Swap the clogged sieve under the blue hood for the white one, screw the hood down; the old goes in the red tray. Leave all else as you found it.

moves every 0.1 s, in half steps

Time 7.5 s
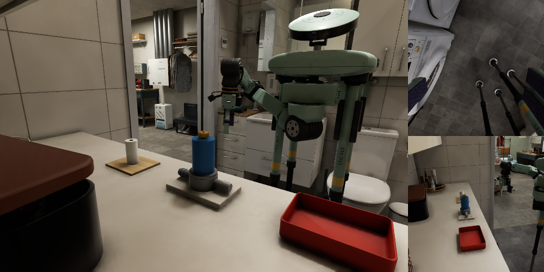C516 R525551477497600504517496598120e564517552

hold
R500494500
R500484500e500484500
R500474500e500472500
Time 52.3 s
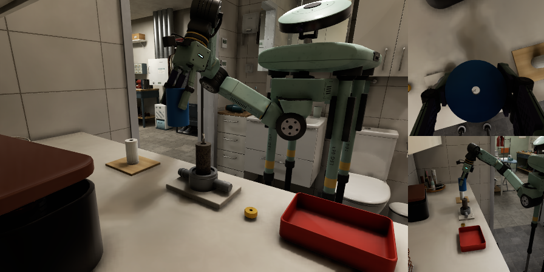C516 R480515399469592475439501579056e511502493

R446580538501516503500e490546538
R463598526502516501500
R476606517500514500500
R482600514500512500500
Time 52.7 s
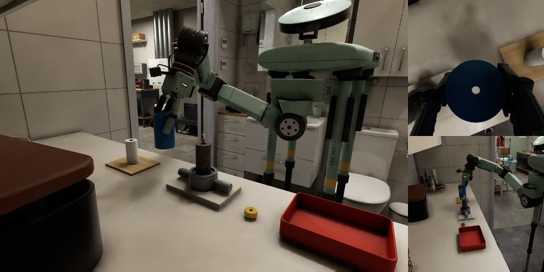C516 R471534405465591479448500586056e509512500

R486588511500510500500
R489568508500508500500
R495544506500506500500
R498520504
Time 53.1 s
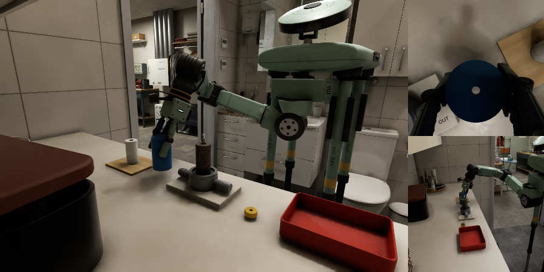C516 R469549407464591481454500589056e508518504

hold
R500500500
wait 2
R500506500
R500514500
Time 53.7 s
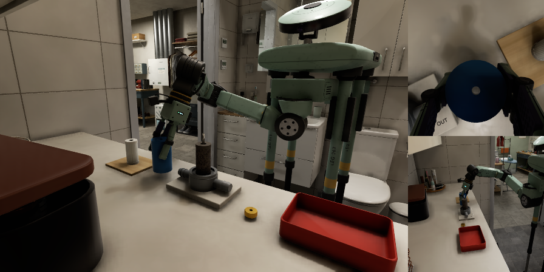C516 R469550407464591481454500589056e508519504

R500520500
R500520500
R500518500
R500516500
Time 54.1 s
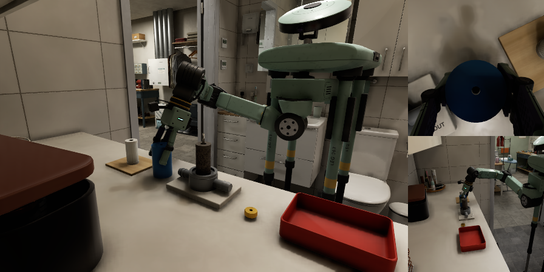C516 R469555407464591481454500589056e507521504

hold
R500502500
hold
hold
R500502500500500500512
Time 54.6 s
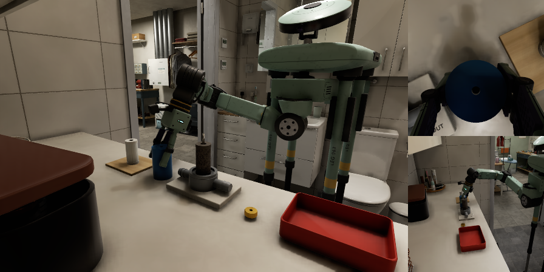C516 R469556407464591481454500589056e507521505

hold
hold
hold
hold
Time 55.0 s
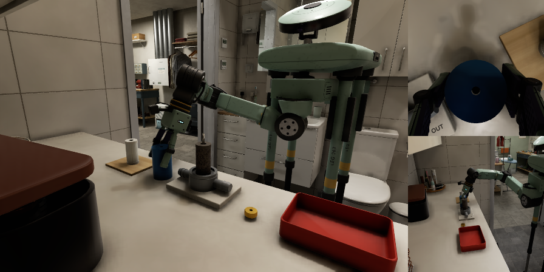C516 R469556407464591481454500589068e507521505

hold
R500486500500500500508
R500462500
R503436499
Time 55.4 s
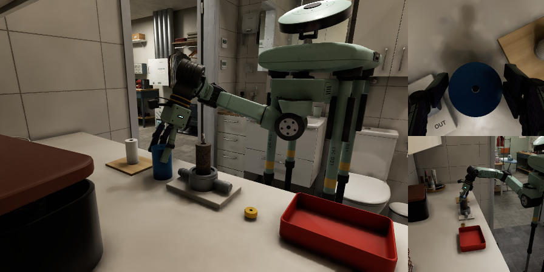C516 R469551407464591481454500589076e508520504

R506416496500498500500
R514406489500494500500
R528404480500488500500
R545414468500484500500e502464465
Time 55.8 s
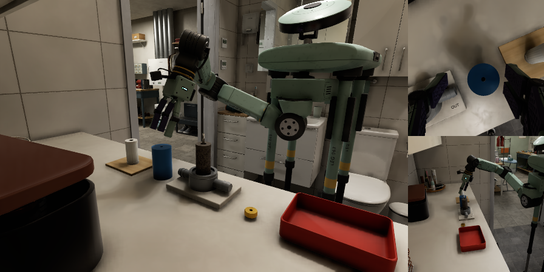C516 R472534405465591479450500587076e509510500

R556426458500482500500
R566448452500482500500
R576472446500482500500
R579492443500482500494
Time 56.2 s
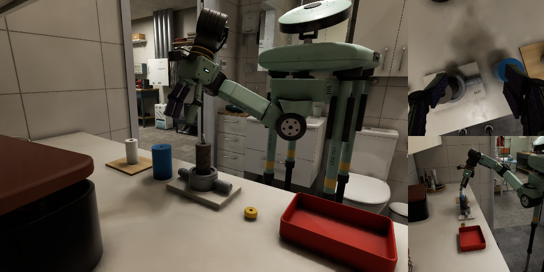C516 R488522393468591475438500578076e509504492

R572500449500484500500
R557504461500488500500
R541502471500492500500
R524502483500494500500
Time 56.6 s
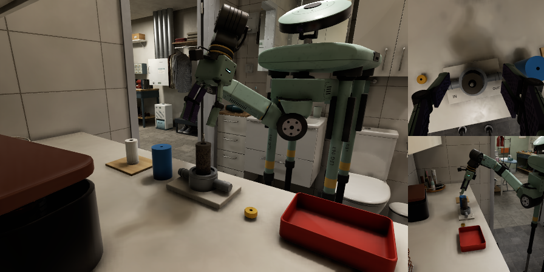C516 R499522385470591472432499573070e509502486

R511502492
hold
R500500500
hold
R500512500498500499482
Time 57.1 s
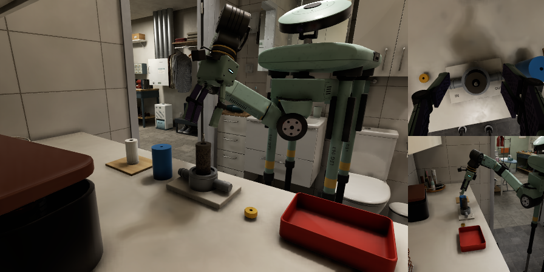C516 R500522385470591472431500573070e509502485

R500534500
R499558502
R499576502
R499576502
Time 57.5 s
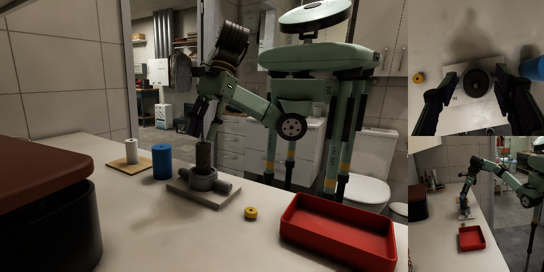C516 R500533385470591471431500573052e507507487

R500568500
R500552500e489528504
R500536500501500498500
R500524500
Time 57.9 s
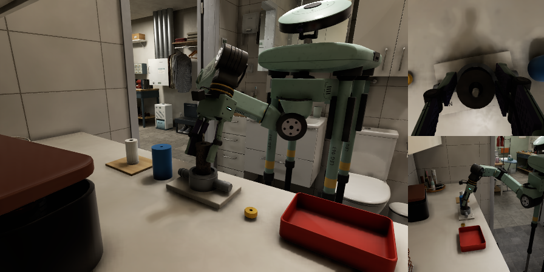C516 R500545385471591472431500573052e505512489

R500510500
hold
hold
R500500500500500500478
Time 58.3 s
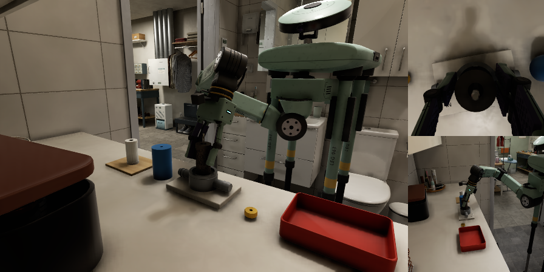C516 R500546385471591472431500573052e505513489

hold
hold
hold
hold
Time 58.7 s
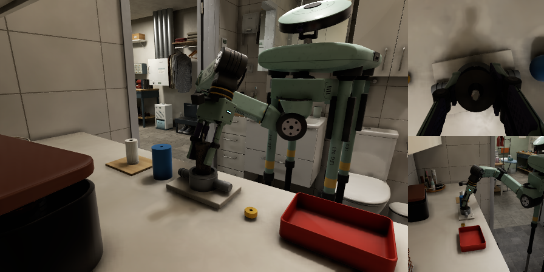C516 R500546385471591472431500573037e505513489

hold
R500500500500500500492
hold
hold
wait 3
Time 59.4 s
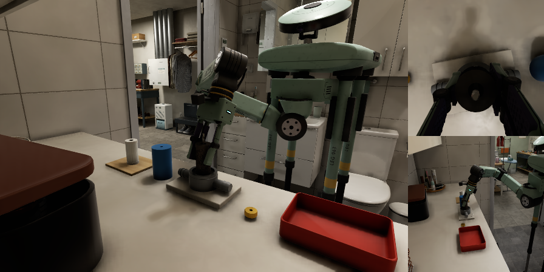C516 R500546385471591472431500573036e505513489

R500472500
R500440500
R500412500
R500396500
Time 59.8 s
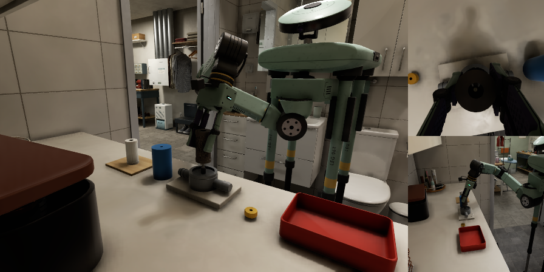C516 R500535385471591472431501573036e506508487

R503390499
R510392494500498500500
R537426474502490501500
R567466450502482501500e502480441
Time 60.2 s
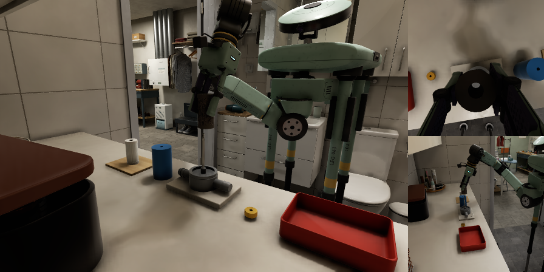C516 R503515383472592471429501570036e510498481

R585496435502478501500e487508422
R588512434501478498500e486516420
R588518434501478498500e495506428
R590518435501478498500
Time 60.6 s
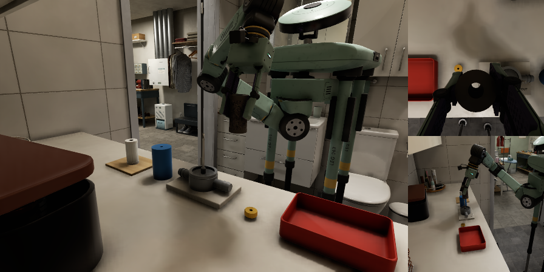C516 R519515371476592469420500560036e509499465

R593524434498476499500e506502429
R588530434498476499500e498528419
R584540439498476499500e496536418
R581550440498474499500e502530428
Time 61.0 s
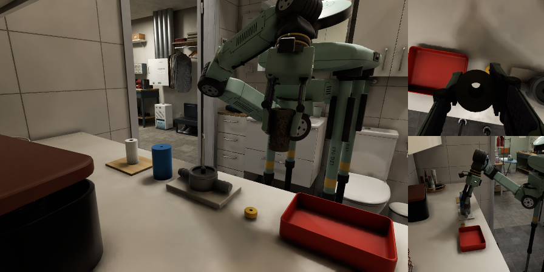C516 R540522355483592465410500543036e509502448

R578560445498474499500e505526440
R572566449498476499500
R563570453497478501500
R553566461497482501500
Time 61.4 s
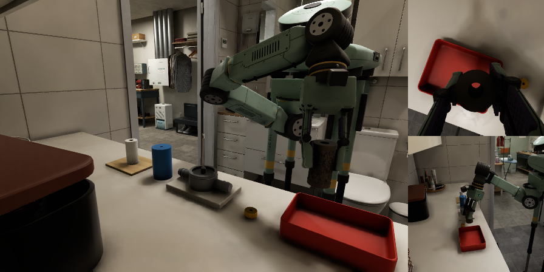C516 R555536344489592462404500527036e511507436

R538550472496486498500
R525532481498490499500
R511514492
R504506497
